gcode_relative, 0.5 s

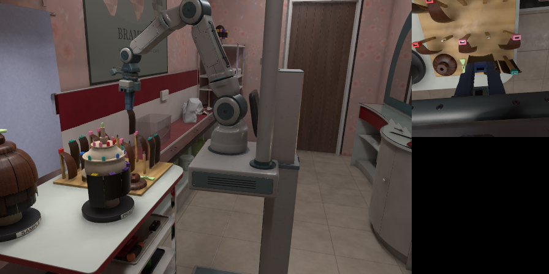R 526 -110 1112, 8 0 -100, -5 -100 0, 18. Base. Camera -76 1142 1355, 19 -94 -27, -98 -20 2

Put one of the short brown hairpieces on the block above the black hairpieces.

G91 G1 X-54.3 Y100.9 Z-16.0 A-0.2 B1.6 C1.5 S12.3
